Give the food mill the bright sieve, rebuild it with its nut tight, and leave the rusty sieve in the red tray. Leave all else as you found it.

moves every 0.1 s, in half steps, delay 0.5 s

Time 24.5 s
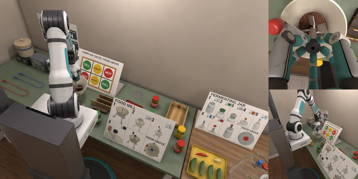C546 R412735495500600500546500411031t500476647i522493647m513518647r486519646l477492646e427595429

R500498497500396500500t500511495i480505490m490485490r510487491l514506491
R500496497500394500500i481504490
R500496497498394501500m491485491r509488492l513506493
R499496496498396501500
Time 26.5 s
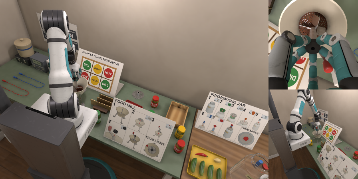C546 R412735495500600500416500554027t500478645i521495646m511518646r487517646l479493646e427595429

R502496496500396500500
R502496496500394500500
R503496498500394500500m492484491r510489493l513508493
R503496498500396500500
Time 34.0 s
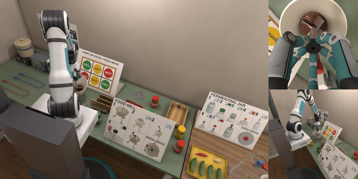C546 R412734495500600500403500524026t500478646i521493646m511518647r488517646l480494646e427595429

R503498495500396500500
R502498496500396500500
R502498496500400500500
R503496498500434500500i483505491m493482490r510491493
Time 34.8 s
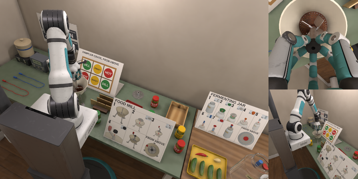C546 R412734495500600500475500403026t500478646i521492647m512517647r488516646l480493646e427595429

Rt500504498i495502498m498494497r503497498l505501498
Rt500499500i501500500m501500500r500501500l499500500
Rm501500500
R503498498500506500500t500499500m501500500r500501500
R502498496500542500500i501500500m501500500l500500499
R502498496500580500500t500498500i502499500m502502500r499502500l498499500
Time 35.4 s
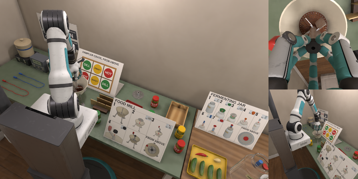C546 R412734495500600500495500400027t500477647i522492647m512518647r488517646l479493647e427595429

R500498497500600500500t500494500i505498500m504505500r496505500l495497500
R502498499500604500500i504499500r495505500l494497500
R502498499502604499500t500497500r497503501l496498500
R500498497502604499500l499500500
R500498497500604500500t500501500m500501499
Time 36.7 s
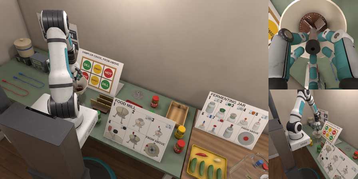C546 R412734495500600500403500525042t500471647i527491647m517524646r483523647l472491647e427595429

R502496496500604500500
R502498499501604502500
R502498499501604502500
R502498496500604500500
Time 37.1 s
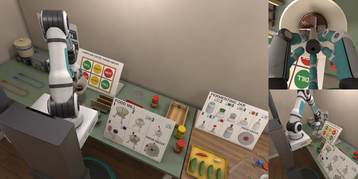C546 R412734495500600500449500586042t500471647i527491647m517524646r483523647l472491647e427595429

R502498496500604500500
R500498497500604500500
R502498499500606500500
R502498499501606502500
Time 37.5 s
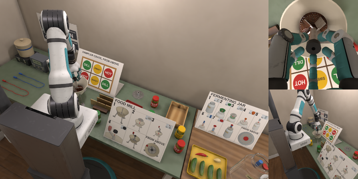C546 R412734495500600500524500597042t500471647i527491647m517524646r483523647l472491647e427595429

R502498499501604502500
R502498496500604500500
R502498496500604500500
R500498497500604500500t500501500i499501500r501499500
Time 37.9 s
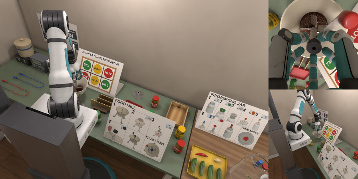C546 R412734495500600500586500552042t500471647i527491647m517524646r483523647l472491647e427595429

R500498497500604500500t500504500i496502500m499497501r503496500l504501500
R500498497500604500500t500506500i495502500m498496501r504495500l505501500
R502498499500580500500t500506500i494502500m498496500r504495499l505501500
R502498499500538500500t500506500i494502500m496495500r504495500l505502500
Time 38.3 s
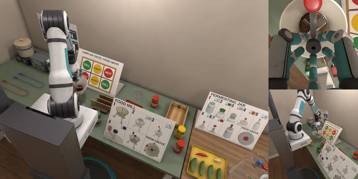C546 R412734495500600500597500476042t500471647i527491647m517524646r483523647l472491647e427595429

Rt500501500i497501500m496495500r504495500l505502500
R502498496i499500499m496495500r500499499l505502500
R502498496502476499500t500505498i494502497m497496498r503495497l504501498
R502498496502434499500t500511496i487505494m494492495r506491494l510503495
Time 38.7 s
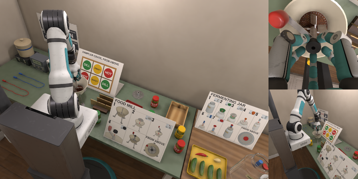C546 R412734495500600500554500416034t500475647i524492647m516521647r486520647l476492647e427595429

R500498497500406500500t500515493i481507490m491487490r511486491l515506490
R502498496500396500500i481506490m491485490r512485490l516506490
R502498496500396500500
R502496496500396500500
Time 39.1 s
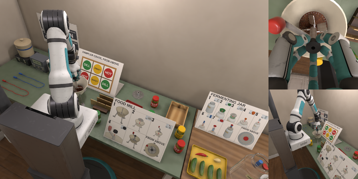C546 R412734495500600500547500412029t500476648i522492648m513518648r487518648l479493648e427595429

R502496496500396500500l515505492
R502496496500396500500
R502496496500396500500
R500496497500394500500
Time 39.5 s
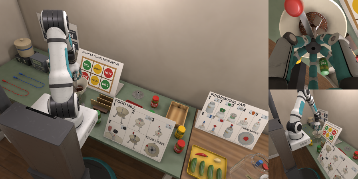C546 R412734495500600500593500462026t500479647i521493647m512518647r488517647l480494646e427595429

R500496497500394500500
R500496497499396498500
R500496497499396498500
R502496496500396500500
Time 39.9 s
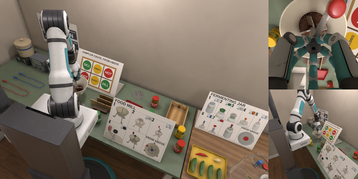C546 R412734495500600501592500538027t500479647i521493647m512518647r488517647l480494646e427595428

R502496496500396500500m492484490l516503491
R502496496500396500500
R501496494500396500500
R501496494500396500500
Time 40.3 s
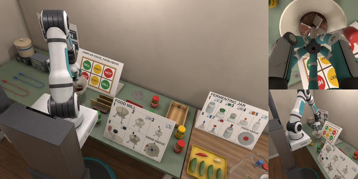C546 R412734495500600500538500592027t500479647i521493647m512518647r488517647l480494646e427595429

R501496494500394500500
R501496494500394500500
R501496494500396500500
R502496496499396498500
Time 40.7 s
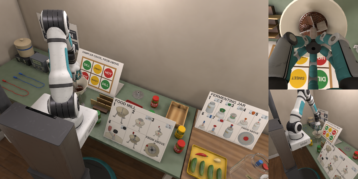C546 R412734495500600500462500593027t500479647i521493647m512518647r488517647l480493646e427595428

R502496496500396500500m493484491r512486490l516505491
R501496494500396500500
R502494496500396500500
R502494496500394500500
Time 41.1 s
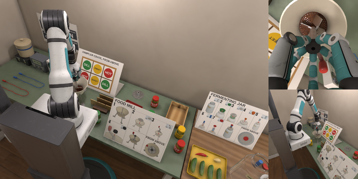C546 R412734495500600500408499539026t500479647i520493647m512518646r488517647l479493646e427595428

R502492496500396500500
R502490496500396500500
R502490496500396500500
R502488496501406502500
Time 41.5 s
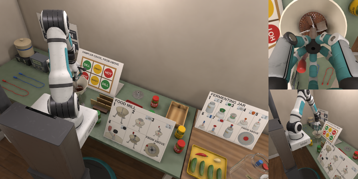C546 R412734495500600500407500463026t500479647i520493647m512518646r488517647l479493646e427595429

R502488496501442502500
hold
hold
R502490496i483505491m493486492r511487491l515504492
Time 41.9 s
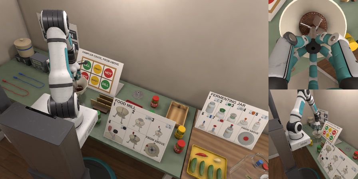C546 R412734495500600500461500408026t500478647i520493647m512517646r488517647l479493646e427595428

R502494496t500506497i492503496m497493496r505494496l507502496
R502498496t500499500i500501500m501500500r500500501l500501500
Ri501500500r500501500l499500500
R502498496500508500500m500501500r500501500
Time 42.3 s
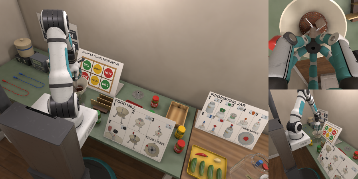C546 R412734495500600500495500400026t500478647i520493647m512517646r488517647l479493646e427595428

R502498499500544500500t500500499i500500499m500501499r500501499l500500499
R502498499500582500500t500499499i501500499m501502499r499501499l499500499
R500498497500598500500t500495499i505499499m503504500r496505499l495498499
R502498496500600500500t500494500i506499500m504505501r495506500l493497500
R502498499500600500500t500496500r496505500l495498501
R502498499500600500500t500499500i502500500r498502500l499499501
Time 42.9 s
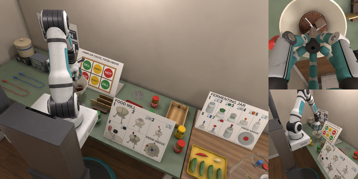C546 R412734495500600500493500400030t500476648i522492648m513518647r487518647l477493647e427595428

R500498497500600500500
R500498497500602500500r500499500
R502496499500602500500
R502498499500600500500
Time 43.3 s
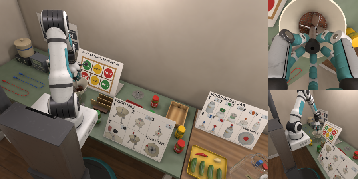C546 R412734495500600500433500426038t500472647i526491647m515522646r484522646l474492646e427595428

R502498499501600502500
R500498497501600502500
R502496496500600500500
R502498496500600500500
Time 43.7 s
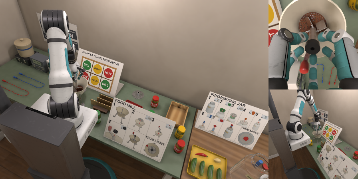C546 R412734495500600500400500493043t500471647i527491647m517524647r482524646l472491647e427595428

R502498499500600500500
R502498499500600500500t500502500i498501500m499498500r501499500l502501500
R502498496500600500500t500505500i495502500m497496500r503497500l505502500
R502498496500594500500t500505500m497495500l505502500
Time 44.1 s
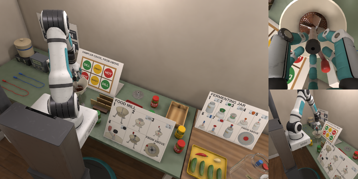C546 R412734495500600500422500563042t500471647i527491647m517524647r482523646l472491647e427595428

R500498497500560500500t500505500i495502500m497495500r503496500l505502500
Rt500505500i495502500m497495500r503496500l505502500
Rt500505500i495502500m499499500r503496500l505502500
R503498498501492502500t500505500i499500500r500500499l501500500
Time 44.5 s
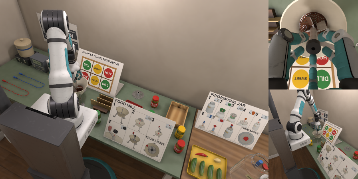C546 R412734495500600500486500599042t500471647i527491647m517523647r483523646l473491647e427595429

R503498498501458502500t500503498i494502497m495494497r503496497l506502497
R502498499500420500500t500507495i488504493m491488493r508490494l512504493
R502498499500402500500t500511493i482505490m488483490r511485491l517506490
R500498497500398500500m489484490r511486491l517507490
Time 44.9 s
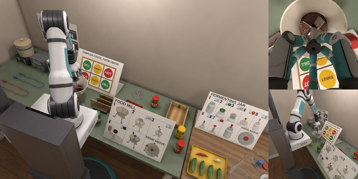C546 R412734495500600500531500595031t500477647i522493647m514519647r485520647l478493647e426595429

R502496496500398500500r511487492
R500496497500400500500l516508491
R500496497500400500500
R500496497500398500500
